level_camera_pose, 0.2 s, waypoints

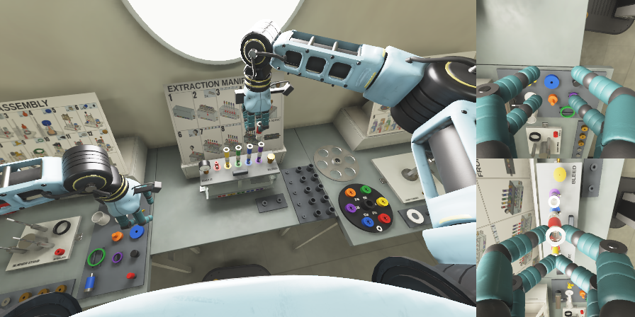R 46 383 383, 1 100 0, 18 0 -98, 7, tips 19 -12 130, 19 12 131, -19 5 128, -19 -5 128. L -265 496 168, 0 100 0, 21 0 -98, 32, tips 19 24 131, 19 -24 131, -19 -24 131, -19 23 131. Base. Head -5 55. Camera 716, 0 82 57, 100 0 0
R512596346501600500518500402007t500500500i500500500m500500500r500500500 L434624292500600500521500402032t500500500i500500500m500500500r500500500 B500500500 E500500

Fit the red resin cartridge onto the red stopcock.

R493592342501600500518500402000t500526485i500458467m500469475r500531475 Li500499500r500499500 E499500
